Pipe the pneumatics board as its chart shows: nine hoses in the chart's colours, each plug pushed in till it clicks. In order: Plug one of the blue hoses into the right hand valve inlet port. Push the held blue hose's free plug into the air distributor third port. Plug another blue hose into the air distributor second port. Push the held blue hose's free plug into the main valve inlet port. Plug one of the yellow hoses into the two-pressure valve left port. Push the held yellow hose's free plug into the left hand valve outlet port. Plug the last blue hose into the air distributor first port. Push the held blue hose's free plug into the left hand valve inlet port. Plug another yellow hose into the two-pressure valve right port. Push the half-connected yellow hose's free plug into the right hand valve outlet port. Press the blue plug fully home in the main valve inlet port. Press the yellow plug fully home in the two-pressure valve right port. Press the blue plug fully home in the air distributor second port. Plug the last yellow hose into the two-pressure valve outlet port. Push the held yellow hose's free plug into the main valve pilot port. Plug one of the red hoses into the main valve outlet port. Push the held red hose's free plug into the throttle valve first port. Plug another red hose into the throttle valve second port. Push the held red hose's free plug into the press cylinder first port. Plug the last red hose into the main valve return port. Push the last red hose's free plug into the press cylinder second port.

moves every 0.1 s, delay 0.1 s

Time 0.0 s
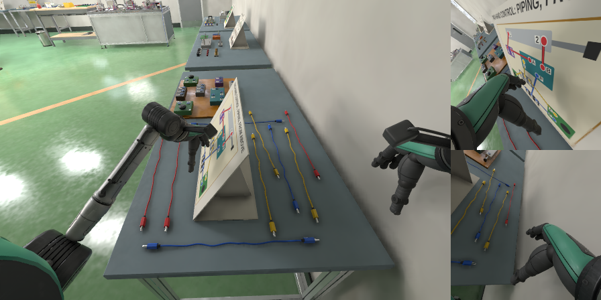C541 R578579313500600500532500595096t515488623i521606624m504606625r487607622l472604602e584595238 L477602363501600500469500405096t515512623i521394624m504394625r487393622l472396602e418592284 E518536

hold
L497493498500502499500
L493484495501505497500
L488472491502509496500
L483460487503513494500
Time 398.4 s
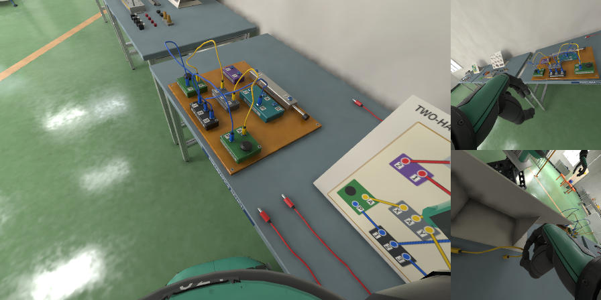C554 R632583320500600498403499476000t517539606i519552607m507545563r490543556l478542551e625524254 L403546314526595517465526410031t515476624i523430625m506430625r490460566l479461560e373529204 E489549

R480467538500507501500
R481467537500507500500
R482470534500507500500
R483473532500506501500
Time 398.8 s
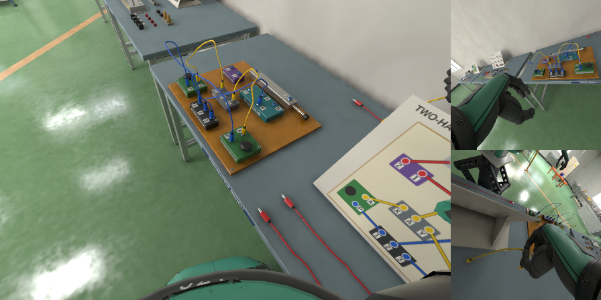C554 R624568337499600498401499487000t517539606i519552607m507545563r490543556l478542551e622531266 L403546314526595517465525410031t515476624i523430625m506430625r490460566l479461560e373529204 E489549

R484474531500506501500e486497532
R484474531500506500500e485486529
R484472532501506500500e483480529
R482470533501506500500e478478531
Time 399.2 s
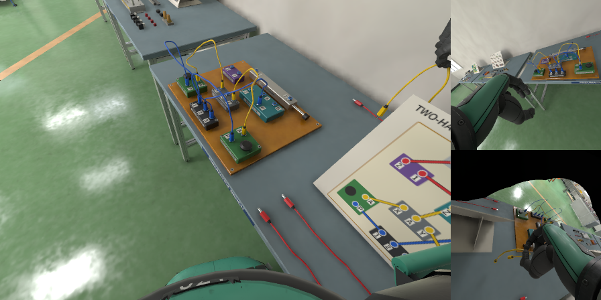C554 R617556351499600498400498496000t517539606i519552607m507545563r490543556l478542551e616531280 L403546314526595517465525410031t515476624i523430625m506430625r490460566l479461560e373529204 E489549

R479467531501506500500e476477529
R473464520500506500500e485483516
R469463507500506500500e497491500
R465463497500505500500e505495492
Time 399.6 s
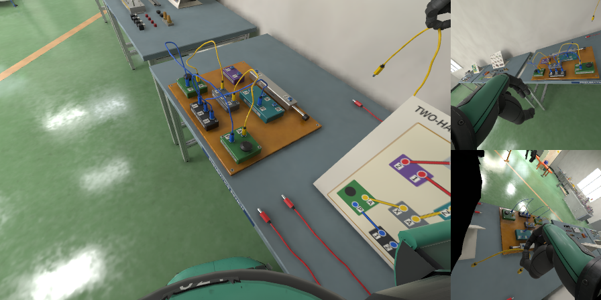C554 R606542362499600498400499506000t517539606i519552607m507545563r490543556l478542551e607522291 L403546314526595517465525410031t515476624i523430625m506430625r490460566l479461560e373529204 E489549

R463462492500504500500e506494490
R462463490500504500500
R462463490500505501500
R462465489500505501500
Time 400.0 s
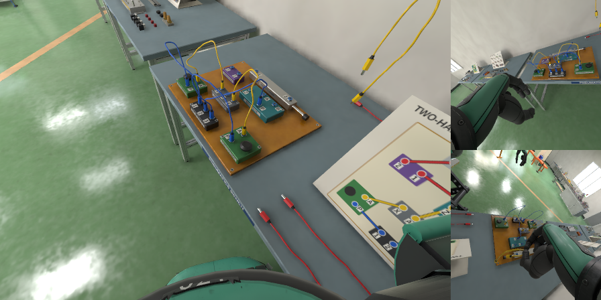C554 R590526359500600499401500513000t517539606i519552607m507545563r490543556l478542551e609519289 L403546314526595517465526410031t515476624i523430625m506430625r490460566l479461560e373529204 E489549

R462467486500505501500
R461472479500505501500
R460477473499505501500
R459480470499505501500
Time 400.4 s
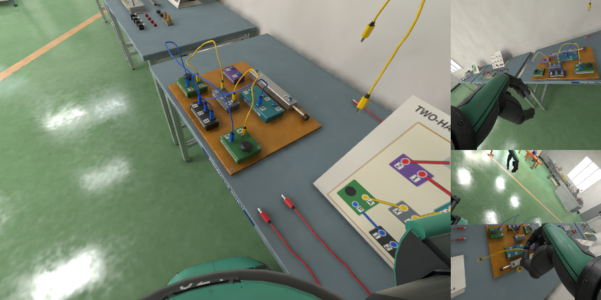C554 R573513351500600500402499521000t517539606i519552607m507545563r490543556l478542551e610517287 L403546314526595517465525410031t515476624i523430625m506430625r490460566l479461560e373529204 E489549

R459481470499505501500e504497493
R460481470500506501500e502492495
R459481470499506501500
R459481470499506501500
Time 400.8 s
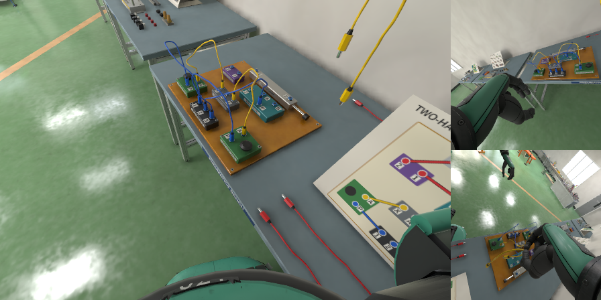C554 R555504338499600500405499530000t517539606i519552607m507545563r490543556l478542551e611515284 L403546314526595517465525410031t515476624i523430625m506430625r490460566l479461560e373529204 E489549

R459481470499505501500
R459481470499505501500
R461482471500505500500
R469485476500504500500e491484503
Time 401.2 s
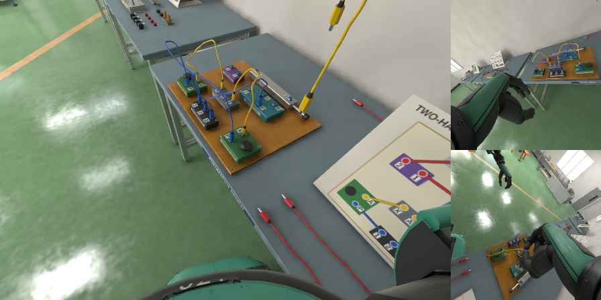C554 R537496325499600500407499538000t517539606i519552607m507545563r490543556l478542551e608511287 L403546314526595517465525410031t515476624i523430625m506430625r490460566l479461560e373529204 E489549

R479490483500503501500
R490495492
hold
hold
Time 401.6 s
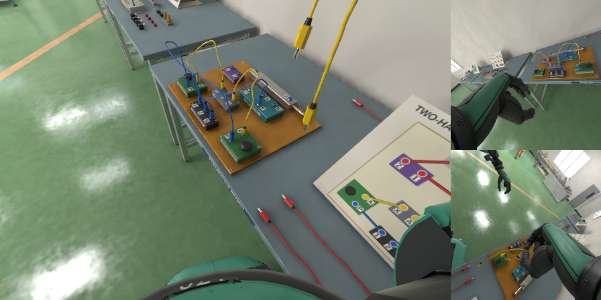C554 R529492320499600501409498542000t517539607i519552607m507545563r490543556l478542551e605506288 L403546314526595517465526410031t515476624i523430625m506430625r490460566l479461560e373529204 E489549

R501500501499500500500
hold
hold
hold
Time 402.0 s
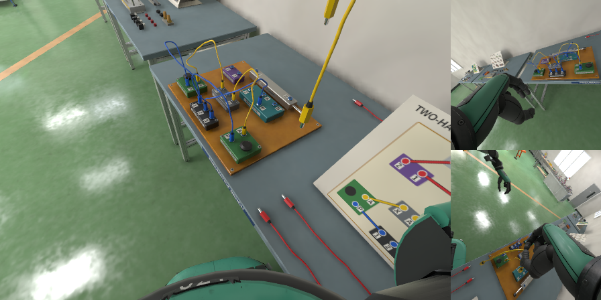C554 R529492320499600500409499542000t517539606i519552607m507545563r490543556l478542551e605506288 L403546314526595517465525410031t515476624i523430625m506430625r490460566l479461560e373529204 E489549

hold
hold
hold
hold
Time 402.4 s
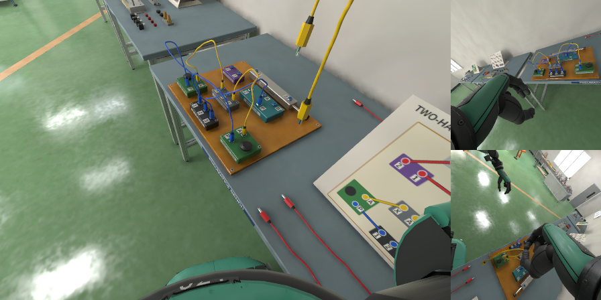C554 R529493320499600500409499542000t517539606i519552607m507545563r490543556l478542551e605506288 L403546314526595517465526410031t515476624i523430625m506430625r490460566l479461560e373529204 E489549

hold
hold
hold
hold
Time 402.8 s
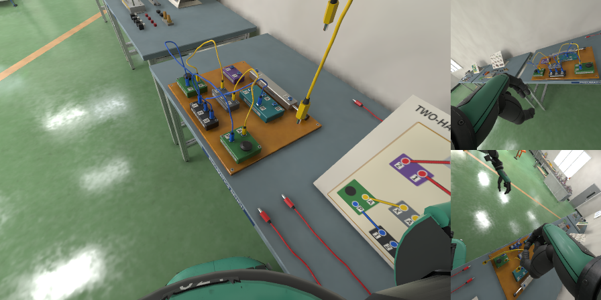C554 R529493320499600500409499542000t517539606i519552607m507545563r490543556l478542551e605506288 L403546314526595517465526410031t515476624i523430625m506430625r490460566l479461560e373529204 E489549

hold
hold
hold
hold
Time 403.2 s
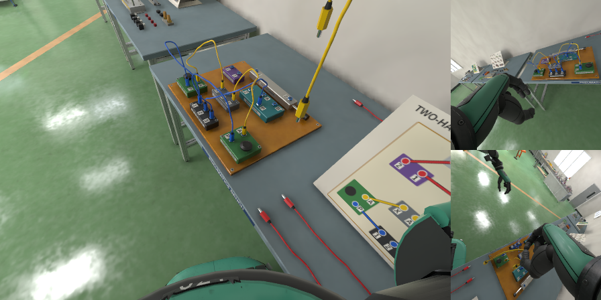C554 R529493320499600500409499542000t517539606i519552607m507545563r490543556l478542551e605506288 L403546314526595517465526410031t515476624i523430625m506430625r490460566l479461560e373529204 E489549

hold
hold
hold
hold
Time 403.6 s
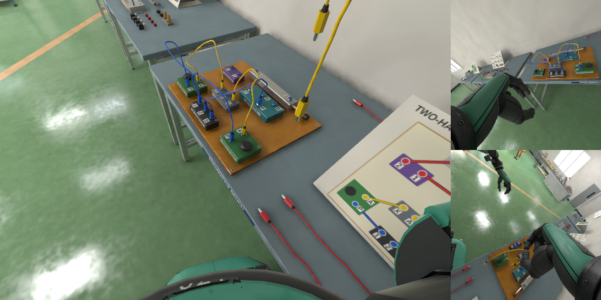C554 R529493320499600500409499542000t517539606i519552607m507545563r490543556l478542551e605506288 L403546314526595517465526410031t515476624i523430625m506430625r490460566l479461560e373529204 E489549

hold
hold
hold
hold
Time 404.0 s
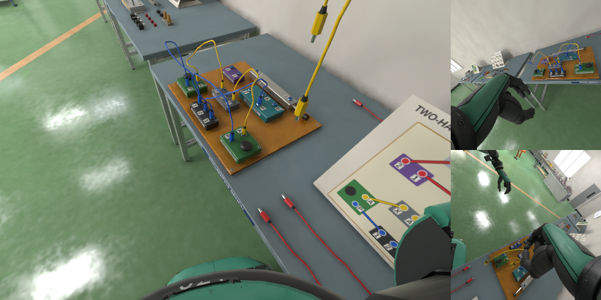C554 R529493320499600500409499542000t517539606i519552607m507545563r490543556l478542551e605506288 L403546314526595517465526410031t515476624i523430625m506430625r490460566l479461560e373529204 E489549

hold
hold
hold
hold
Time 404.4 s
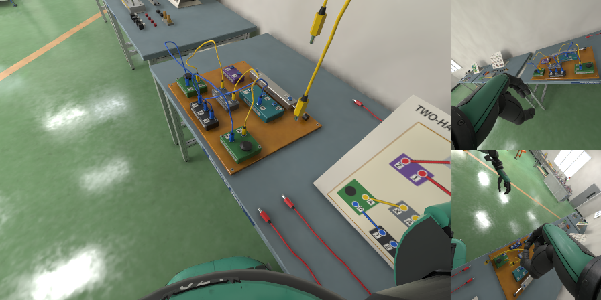C554 R529493320499600500409499542000t517539606i519552607m507545563r490543556l478542551e605506288 L403546314526595517465526410031t515476624i523430625m506430625r490460566l479461560e373529204 E489549

hold
hold
B501501499
B504504494
R499499500 B508508487
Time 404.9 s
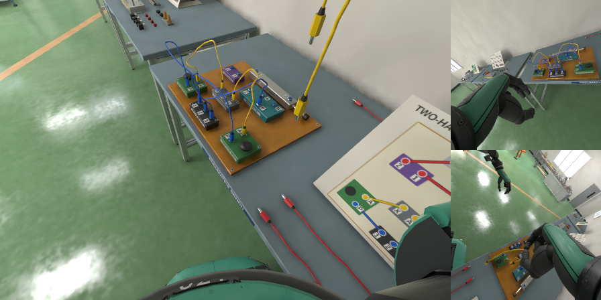C554 R529492320498600500409499542000t517539606i519552607m507545563r490543556l478542551e605506288 L403546314526595517465526410031t515476624i523430625m506430625r490460566l479461560e373529204 E489549

B513513479
B519518472
B524522465
B528526458
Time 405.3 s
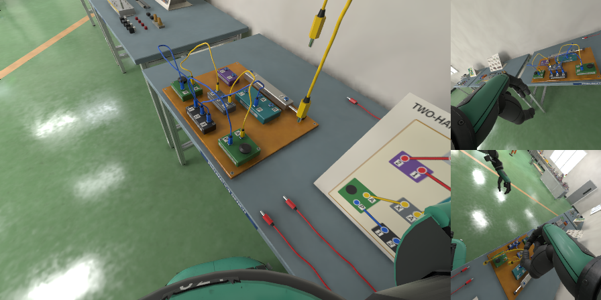C554 R529492320498600500409498542000t517539606i519552607m507545563r490543556l478542551e604506289 L403545314526595517465526410031t515476624i523430625m506430625r490460566l479461560e372529205 E489549

B531529452
B535532447
B539535443
B541538439
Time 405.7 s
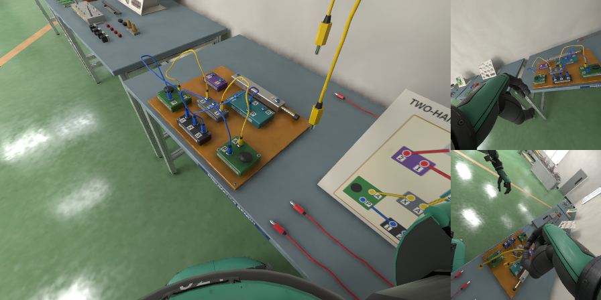C554 R529492320498600500409499542000t517539606i519552607m507545563r490543556l478542551e605506289 L403546314526595517465526410031t515476624i523430625m506430625r490460566l479461560e373529204 E489549

B543540435
B546541433
B547541431
B547541430
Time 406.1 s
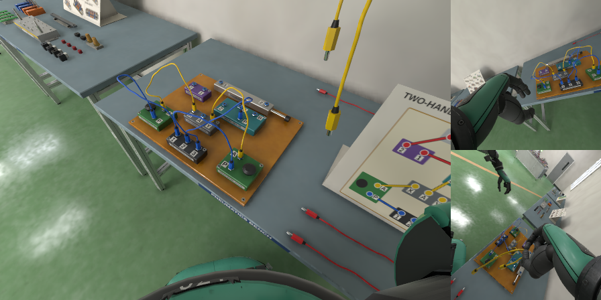C554 R529492320499600500409499542000t517539607i519552607m507545563r490543556l478542551e605506289 L403546314526595517465526410031t515476624i523430625m506430625r490460566l479461560e373529205 E489549

B547542431
B546542432
R500500500 B545540434
B543538436
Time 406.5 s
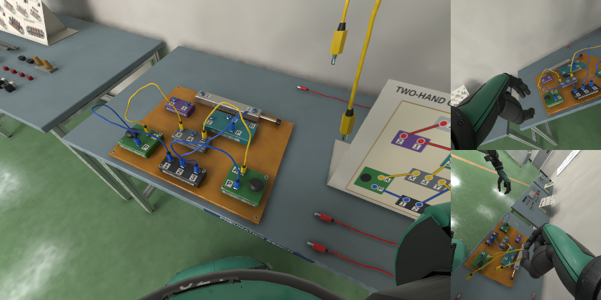C554 R529492320499600500409499542000t517539607i519552607m507545563r490543556l478542551e605506288 L403546314526595517465525410031t515476624i523430625m506430625r490460566l479461560e373529204 E489549

B540537440
B537534444
B534531449
B531528455
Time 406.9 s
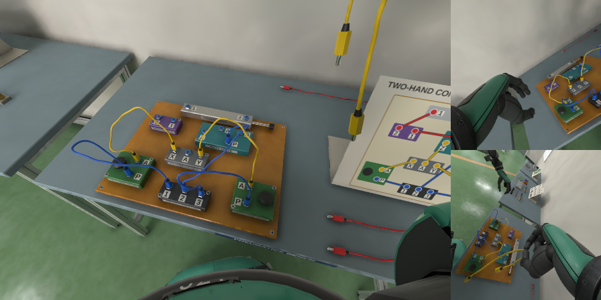C554 R529492320499600500409499542000t517539606i519552607m507545563r490543556l478542551e605506288 L403546314526595517465525410031t515476624i523430625m506430625r490460566l479461560e374529204 E489549

B526525461
B521521467
B517516474
B512511481
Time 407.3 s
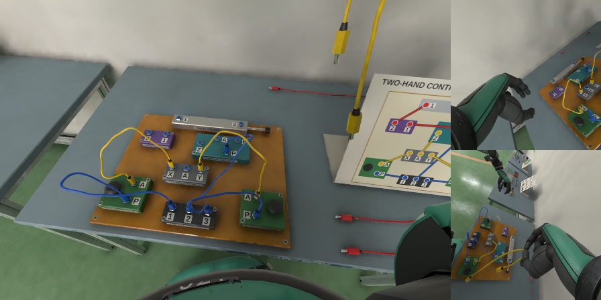C554 R529492320499600500409499542000t517539606i519552607m507545563r490543556l478542551e606506287 L403546314526595517465525410031t515476624i523430625m506430625r490460566l479461560e374529203 E489549

B507507489
hold
hold
hold
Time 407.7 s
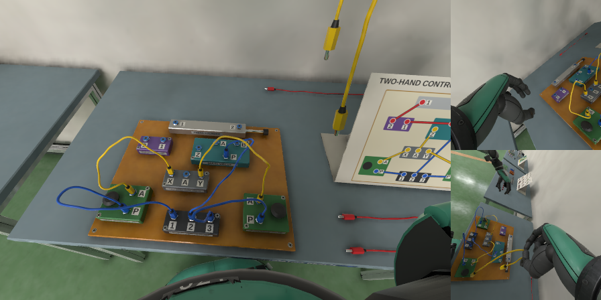C554 R529492320499600500409499542000t517539606i519552607m507545563r490543556l478542551e605506288 L403546314526595517465525410031t515476624i523430625m506430625r490460566l479461560e373529204 E489549

hold
hold
hold
hold
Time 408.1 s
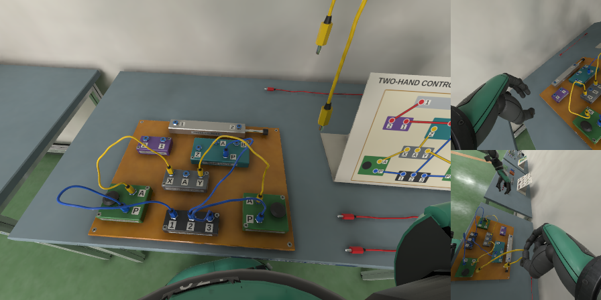C554 R529492320499600500409499542000t517539606i519552607m507545563r490543556l478542551e605506288 L403546314526595517465526410031t515476624i523430625m506430625r490460566l479461560e373529204 E489549

hold
hold
hold
hold
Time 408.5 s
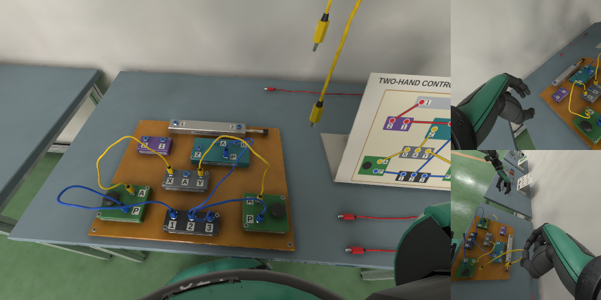C554 R529492320499600500409499542000t517539606i519552607m507545563r490543556l478542551e605506288 L403546314526595517465526410031t515476624i523430625m506430625r490460566l479461560e373529204 E489549

hold
hold
hold
hold
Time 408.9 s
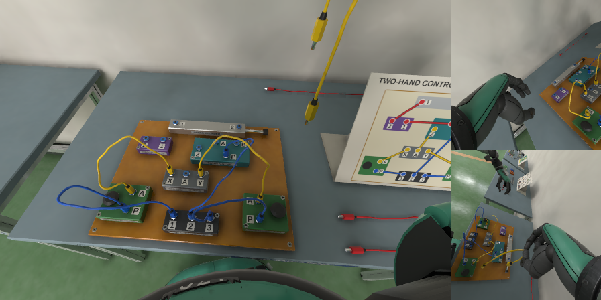C554 R529492320499600500409499542000t517539606i519552607m507545563r490543556l478542551e605506288 L403546314526595517465526410031t515476624i523430625m506430625r490460566l479461560e373529204 E489549

hold
hold
R490500502500502500500 L506504502499502500500
R479500504500505500500 L512510505497504500500
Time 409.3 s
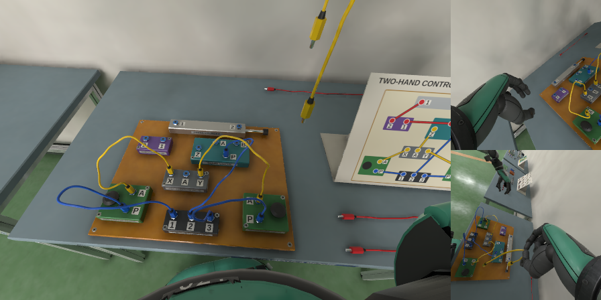C554 R529492320499600500409499542000t517539606i519552607m507545563r490543556l478542551e605506288 L403546314526595517465526410031t515476624i523430625m506430625r490460566l479461560e373529204 E489549

R466500507500507500500 L520517510495506500500
R456500509500510500500 L527523513494508500500
R451500510500511500500 L530525515494509500500
R451500509500511500500e469480512 L531525515493510500500
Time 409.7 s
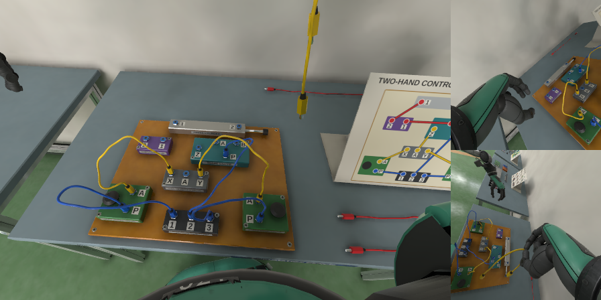C554 R516493323499600500414499551000t517539606i519552607m507545563r490543556l478542551e597501293 L412553317527596508457519412031t515476624i523430625m506430625r490460566l479461560e371529212 E489549

R451500509500511500500e468479509 L532525514493510500500
R452501509500511500500 L532526513493509500500
R455503509500510500500 L532525514494509500500
R459509508501509500500 L532526514494510500500
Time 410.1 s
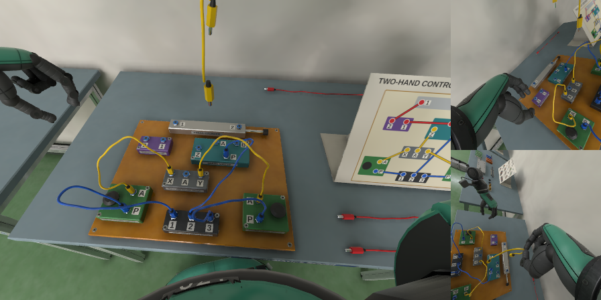C554 R494493327499600500423500564000t517539606i519552607m507545563r490543556l478542551e583493298 L425564323527596494444510417031t515476624i523430625m506430625r490460566l479461560e371531228 E489549

R472523506501506500500 L532526514494510501500
R486536503e503509505 L533525513494509501500
R497545501500501500500 L535523510496506500500
R500548500500501500500 L536523506498503500500e509504524
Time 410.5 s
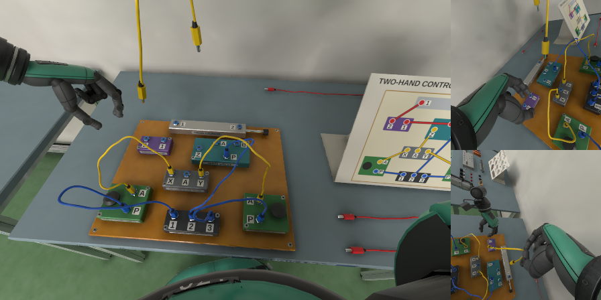C554 R482503329500600501429499571000t517539607i519552607m507545563r490543556l478542551e576493301 L440576328524595480433502426031t515476624i523430625m506430625r490460566l479461560e375534245 E489549

R500550500 L536522502499501500500
R499550499501500500500 L535521501
R498550499e511516503 L535522500
R499547500500500499500 L534521500
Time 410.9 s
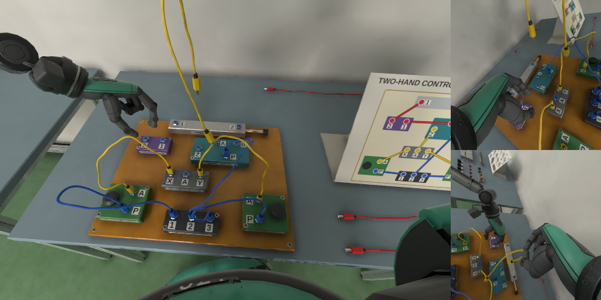C554 R481524329500600502430499571000t517539607i519552607m507545563r490543556l478542551e581501304 L455586329523594477430499428031t515476624i523430625m506430625r490460566l479461560e379537255 E489549

R500538500500500499500 L527516500
R500526500 L518510500
R500513500 L508504500
hold
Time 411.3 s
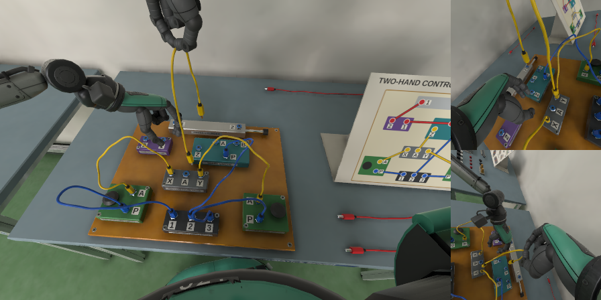C554 R481541329501600502429499571000t517539607i519552607m507545563r490543556l478542551e583506305 L467593329523594477430500428031t515476624i523430625m506430625r490460566l479461560e382540261 E489549

hold
hold
L500500500
hold
